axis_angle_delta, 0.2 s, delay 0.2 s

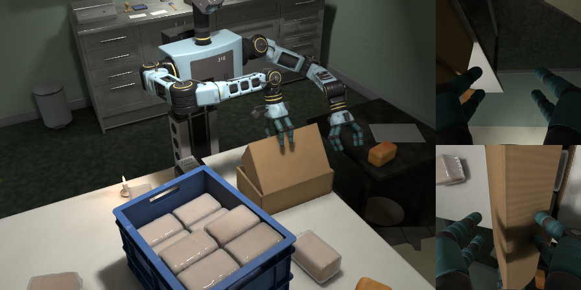R 486 47 242, 34 -5 -94, -93 12 -34, 70, tips 18 -43 131, 19 43 131, -19 43 131, -19 -43 131. L 572 313 151, 60 -14 -79, 23 97 0, 70, tips 19 43 131, 19 -43 131, -19 -43 131, -19 43 131. Base. Camera 1425 -742 1064, -72 41 -57, 53 85 -6

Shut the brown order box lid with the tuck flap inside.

right position: 0.3 -0.1 -0.2; rotation: -0.26 -0.87 -0.42 0.2; gripper: 6.8; thumb: 0.0 0.0 0.0; index: 0.0 -0.2 0.1; middle: 0.0 -0.1 0.0; ring: 0.0 -0.1 0.0
left position: 8.7 -5.6 -3.3; rotation: 0.24 0.94 0.24 18.3; gripper: 6.9; thumb: 0.0 -0.1 0.0; index: 0.0 0.0 0.0; middle: 0.0 0.0 0.0; ring: 0.0 0.0 0.0
base: 0.0 0.0 0.0
